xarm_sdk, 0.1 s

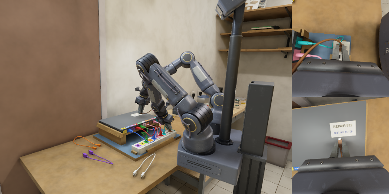R 567 -76 155, 26 -5 -97, -17 -99 0, 12. L 338 -96 85, -10 -58 -81, -99 17 0, 8. Base. Camera -185 984 543, 54 -81 -21, -83 -56 2
right.set_servo_cartesian([567.4, -75.9, 155.1, 179.9, -15.1, -9.7])
right.set_gripper_position(91)
left.set_servo_cartesian([338.4, -95.8, 84.9, -179.8, -36.4, -100.0])
left.set_gripper_position(60)
base.move(0.0, 0.0, 0.0)

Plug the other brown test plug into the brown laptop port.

right.set_servo_cartesian([567.5, -76.1, 154.9, 179.9, -15.1, -9.7])
right.set_gripper_position(0)
left.set_servo_cartesian([338.3, -95.5, 80.5, -180.0, -36.1, -99.9])
left.set_gripper_position(0)
base.move(0.2, -0.1, 0.0)
